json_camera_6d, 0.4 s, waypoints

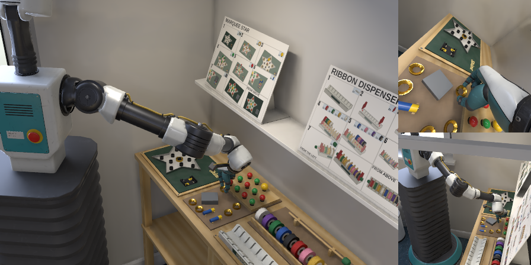R 100 218 1867, 0 87 49, -34 -46 82, 15, tips 16 27 124, 14 69 126, 7 44 64, -10 41 57, -22 41 52. Base. Camera 1160, 1 -87 -49
{"arm": {"position": [0.100, 0.218, 1.867], "rotation": [-0.942, 0.163, -0.294, -0.336, -0.458, 0.823], "gripper": 0.015, "thumb": [0.016, 0.027, 0.124], "index": [0.014, 0.069, 0.126], "middle": [0.007, 0.044, 0.064], "ring": [-0.010, 0.041, 0.057], "little": [-0.022, 0.041, 0.052]}, "base": [0.000, 0.000, 0.000]}

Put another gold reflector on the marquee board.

{"arm": {"position": [0.038, 0.191, 1.910], "rotation": [-0.990, 0.061, -0.129, -0.143, -0.486, 0.862], "gripper": 0.000, "thumb": [0.015, 0.034, 0.123], "index": [0.016, 0.059, 0.124], "middle": [0.007, 0.045, 0.063], "ring": [-0.010, 0.044, 0.056], "little": [-0.022, 0.042, 0.051]}, "base": [0.000, 0.000, 0.000]}
